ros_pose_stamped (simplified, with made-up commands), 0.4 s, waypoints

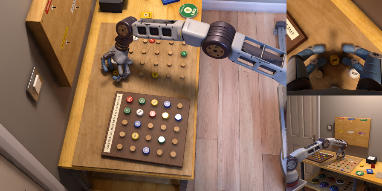R 1137 -102 22, 31 38 -87, 76 -64 -1, 41, tips 18 -29 131, 18 28 130, -18 28 131, -18 -29 131. Base. Camera 821 720 1370, 11 -47 -88, -99 -11 -6
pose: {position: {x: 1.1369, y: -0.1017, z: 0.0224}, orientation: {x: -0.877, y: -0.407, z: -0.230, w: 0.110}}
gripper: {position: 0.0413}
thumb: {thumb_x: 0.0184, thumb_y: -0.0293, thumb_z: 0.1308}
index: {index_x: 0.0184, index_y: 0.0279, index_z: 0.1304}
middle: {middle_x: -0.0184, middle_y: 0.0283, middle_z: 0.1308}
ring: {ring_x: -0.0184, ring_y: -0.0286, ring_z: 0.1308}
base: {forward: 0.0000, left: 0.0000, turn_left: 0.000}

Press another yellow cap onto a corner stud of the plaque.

pose: {position: {x: 1.1371, y: -0.1011, z: 0.0153}, orientation: {x: -0.877, y: -0.407, z: -0.231, w: 0.109}}
gripper: {position: 0.0175}
thumb: {thumb_x: 0.0184, thumb_y: -0.0164, thumb_z: 0.1308}
index: {index_x: 0.0184, index_y: 0.0168, index_z: 0.1304}
middle: {middle_x: -0.0184, middle_y: 0.0185, middle_z: 0.1306}
ring: {ring_x: -0.0184, ring_y: -0.0188, ring_z: 0.1307}
